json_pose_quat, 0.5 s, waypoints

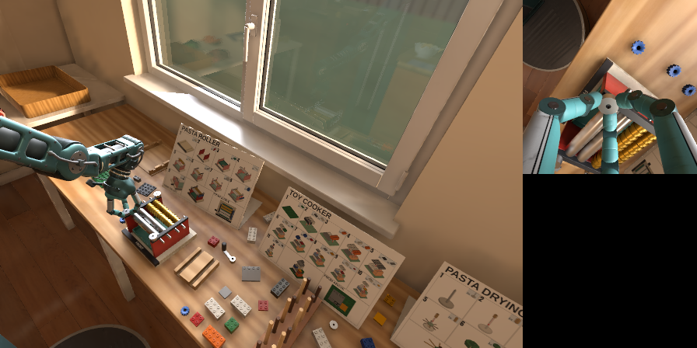R 345 265 129, 0 -1 -100, 91 41 0, 18, tips 0 -20 152, 14 8 151, -13 8 152. Base. Camera 286 -519 918, 49 59 -64, 82 -56 10
{"arm": {"position": [0.345, 0.265, 0.129], "rotation": [0.005, 0.543, 0.840, -0.006], "gripper": 0.018, "thumb": [0.000, -0.020, 0.152], "index": [0.014, 0.008, 0.151], "middle": [-0.013, 0.008, 0.152]}, "base": [0.000, 0.000, 0.000]}

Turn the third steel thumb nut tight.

{"arm": {"position": [0.344, 0.265, 0.130], "rotation": [0.005, 0.532, 0.847, -0.006], "gripper": 0.003, "thumb": [0.000, 0.003, 0.140], "index": [-0.005, -0.007, 0.137], "middle": [0.008, -0.010, 0.136]}, "base": [0.000, 0.000, 0.001]}
